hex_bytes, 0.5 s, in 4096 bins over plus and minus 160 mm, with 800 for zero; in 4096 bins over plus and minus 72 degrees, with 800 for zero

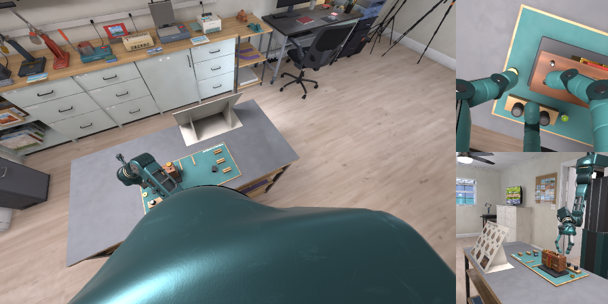R -421 702 251, -22 96 15, 96 18 23, 36, tips 0 -26 153, 22 13 152, -23 13 153. Base. Camera 858, 0 87 50, 100 0 0

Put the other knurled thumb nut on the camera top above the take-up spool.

61A6CEB5472B6BB637C30800800800800800800800800800800800800
